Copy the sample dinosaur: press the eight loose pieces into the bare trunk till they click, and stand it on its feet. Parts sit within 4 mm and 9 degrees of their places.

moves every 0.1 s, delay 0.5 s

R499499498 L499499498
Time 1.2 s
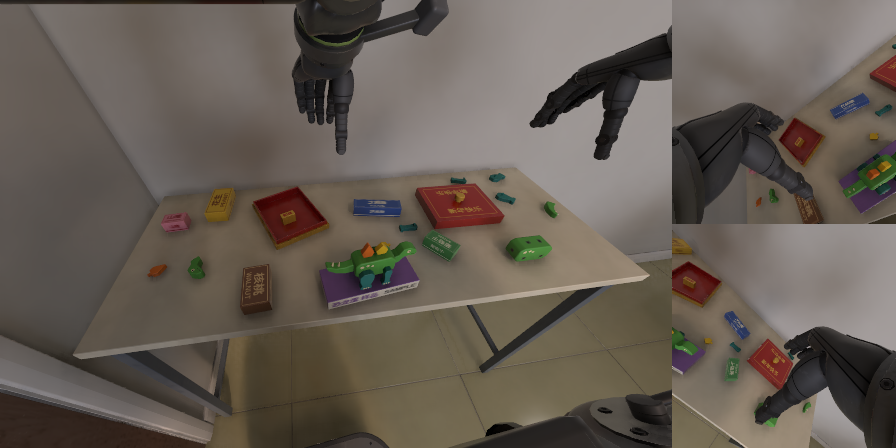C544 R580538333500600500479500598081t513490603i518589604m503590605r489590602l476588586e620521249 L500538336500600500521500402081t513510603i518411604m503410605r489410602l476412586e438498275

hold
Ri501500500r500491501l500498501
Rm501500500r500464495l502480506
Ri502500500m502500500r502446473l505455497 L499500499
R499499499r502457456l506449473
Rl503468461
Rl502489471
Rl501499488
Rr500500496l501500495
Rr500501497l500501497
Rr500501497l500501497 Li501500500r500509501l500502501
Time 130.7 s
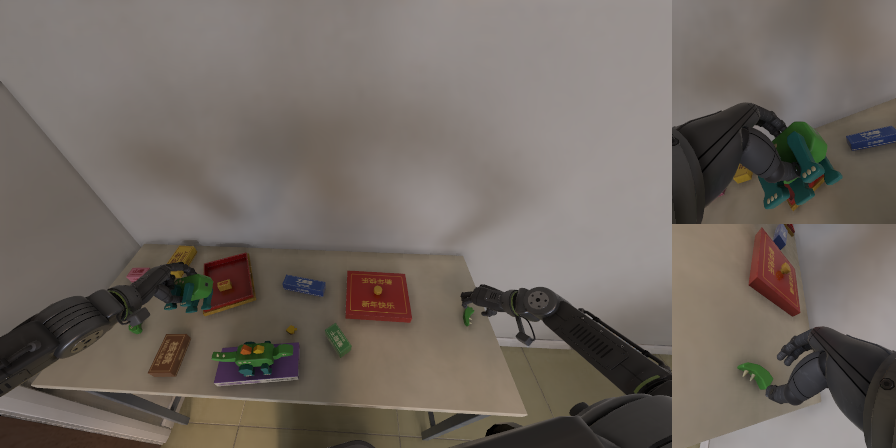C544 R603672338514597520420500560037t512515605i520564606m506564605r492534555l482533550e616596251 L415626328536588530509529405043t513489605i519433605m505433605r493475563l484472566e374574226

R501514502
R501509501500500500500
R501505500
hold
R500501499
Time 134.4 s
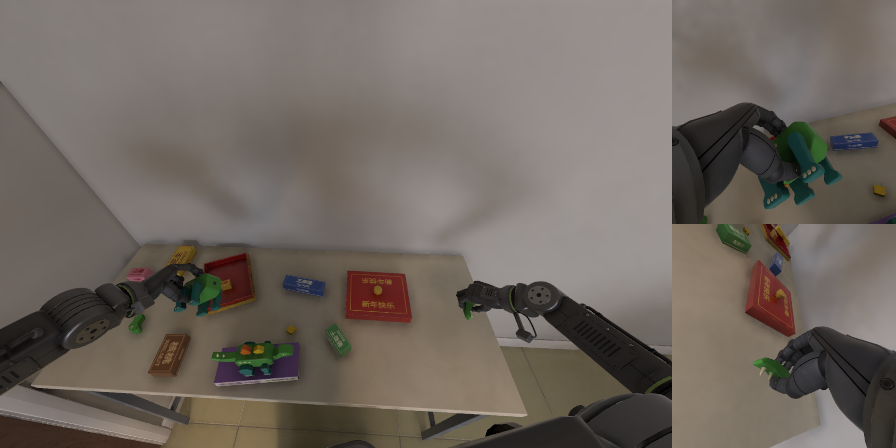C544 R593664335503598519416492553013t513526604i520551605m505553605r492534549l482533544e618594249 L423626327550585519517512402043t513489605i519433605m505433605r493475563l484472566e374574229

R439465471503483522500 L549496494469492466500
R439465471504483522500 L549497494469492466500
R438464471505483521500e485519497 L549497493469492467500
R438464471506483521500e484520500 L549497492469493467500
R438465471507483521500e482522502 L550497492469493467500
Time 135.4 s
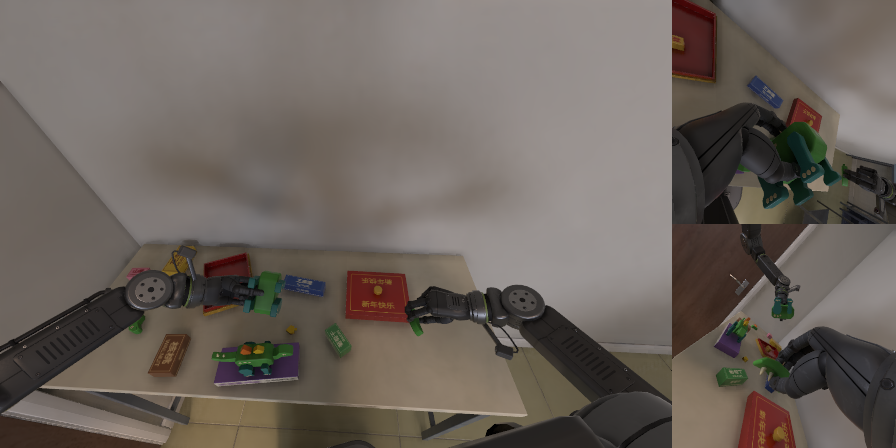C544 R543635313445583512418444513013t513526604i520551605m505553605r492535547l482535543e612601239 L463621323599511490502423436043t512489605i519433605m505433605r493475563l484472566e383588246

R454474479508489516500 L538498492478494476500
R466480484506492512500 L528498494483496482500
R478487489505494508500 L518498495489497488500
hold
R495497497t500512497i499495499m500494498r499501500 L504499498
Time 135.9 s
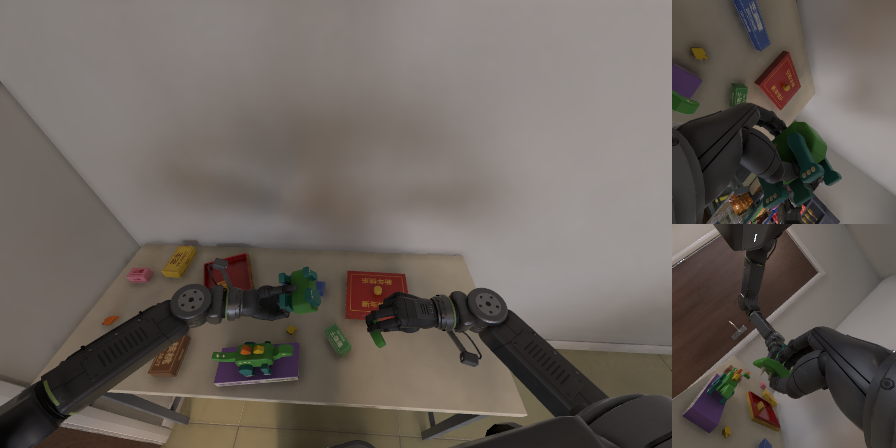C544 R518621302423564505436424488013t513526604i520551605m505553605r492535547l482535543e603611242 L483618320593464506467410472043t512489605i519433605m505433605r493475563l484472566e392601249

hold
hold
Ri499494498
hold
hold
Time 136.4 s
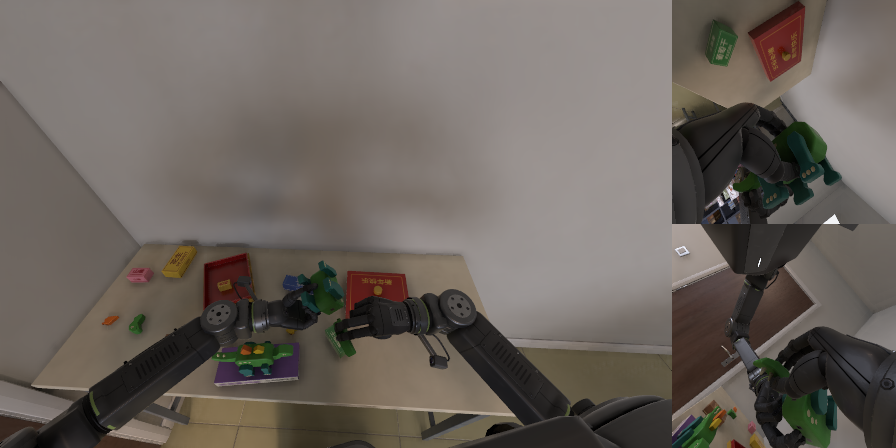C544 R505613296414550500451416475013t513526604i520551605m505553605r492535547l482535543e595618245 L494617319581445522446416490043t512489605i519433605m505433605r493475563l484472566e400609247

hold
hold
R499499500
R499499502501500500500
R498499505501500499500
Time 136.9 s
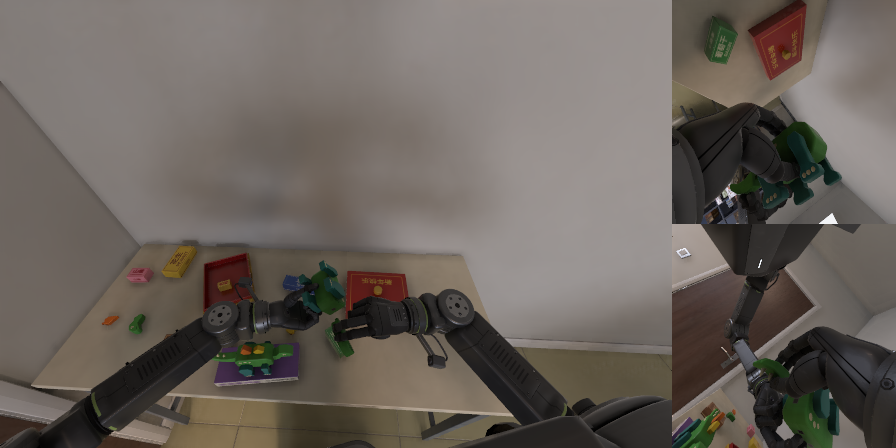C544 R504613296413550500452416474014t512526605i520551605m505553605r491536547l481535543e595618245 L494617319580445523446416490043t512489605i519433605m505433605r493475563l484472566e400610247

R498500507502500499500
R497500509
R497500510502500499500
R497500510
R497500508
R498500506
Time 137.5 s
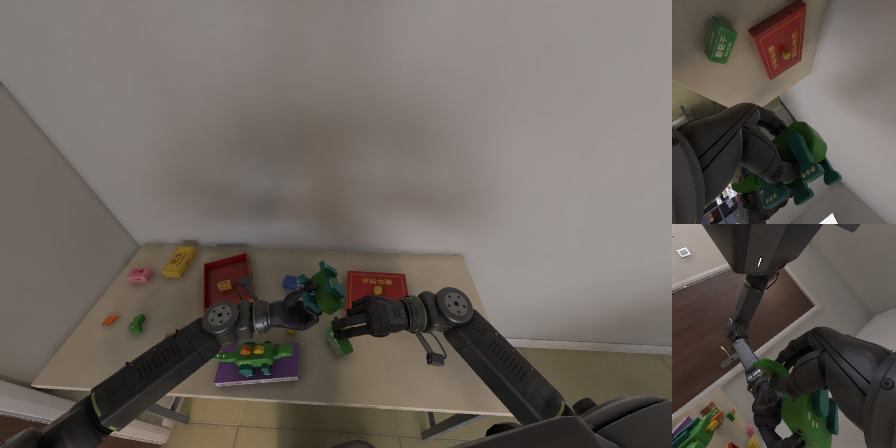C544 R504613297414550500451417474014t512526605i520551605m505553605r491536547l481535543e594618246 L494617319581445523446416490043t512489605i519433605m505433605r493475563l484472566e400610247

R499499504
R500499502500501500500
R500499500
hold
hold
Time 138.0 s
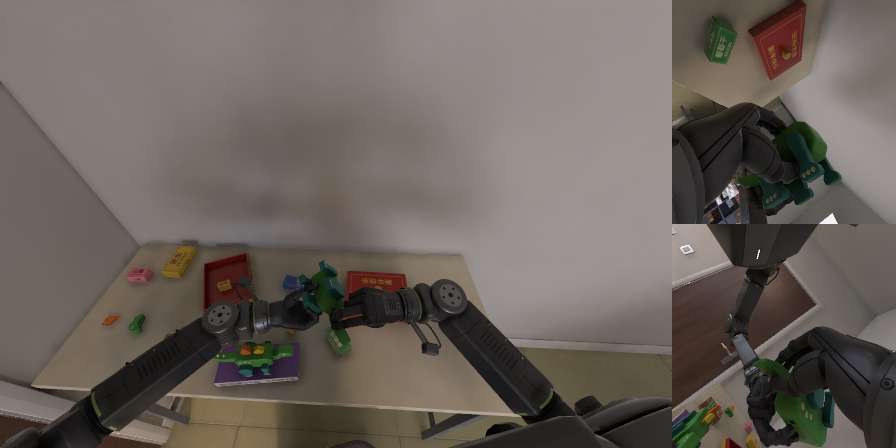C544 R502614301414551501451418472014t512526605i520551605m505553605r491536547l481535543e593619250 L494617319581445523446416490043t512489605i519433605m505433605r493475563l484472566e400609247

R499500500t502515495i499494498m500492497
R499500501t503523491i498490496m500488495
R499500503t503525489i498489495m499487494
R499500505t503525490i498488496m499486494
R498500506t503526489i498486495m499485493
R498500507t503529487i498484494m499483492
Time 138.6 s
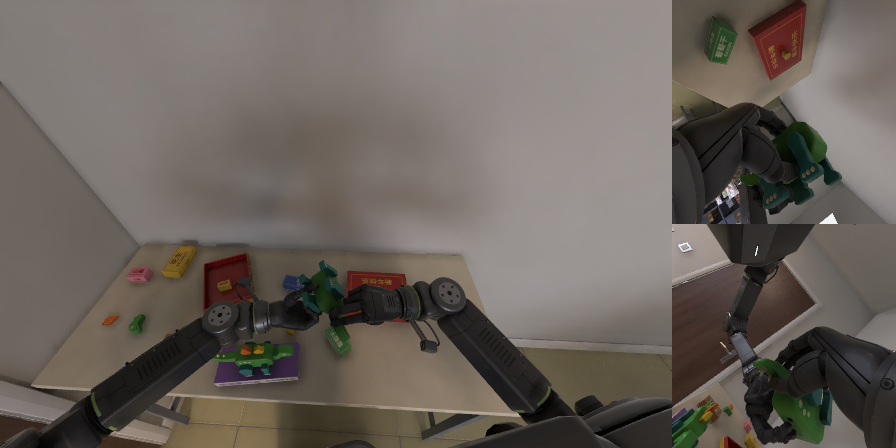C544 R502613302414551502450418473014t512526605i520551605m505553605r491536547l481535543e592620251 L494617319581445523446416490043t512489605i519433605m505433605r493475563l484472566e400609247

R498500508t503532484i498482492m499482491
R498500508t503533483m499481490
R498501508
R498501506t500533483i494482492m496482491
R498501505
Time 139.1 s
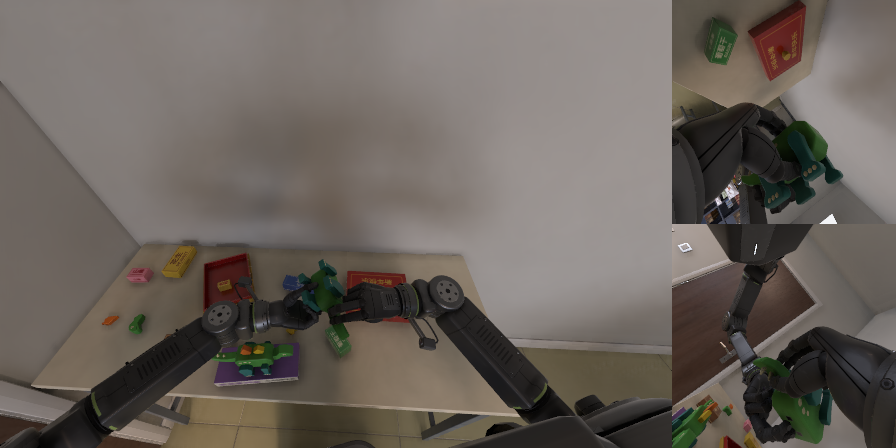C544 R502613304414551502451417473013t513527604i519552605m506553605r491536547l481535543e592620252 L494617319581445523446416490043t514489605i520433605m506433605r493475563l484472566e400610247

hold
hold
Rt500531484i499480492
Rt502532482i500481492
hold
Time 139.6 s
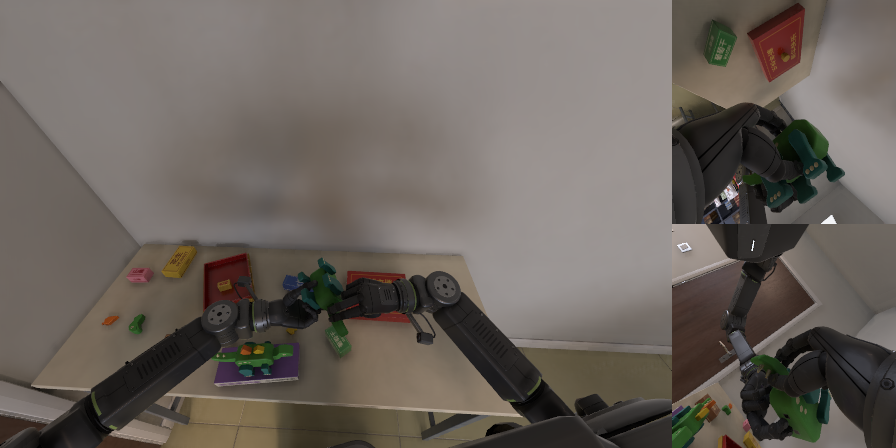C544 R501613306414551501451417473012t516528604i522552605m510553605r491536547l481535543e591620254 L493617320581445523446416489043t516489605i520433605m506433605r493475563l484472566e400609247

R500501500
R501500495
R502500490
R503499487
R503499487
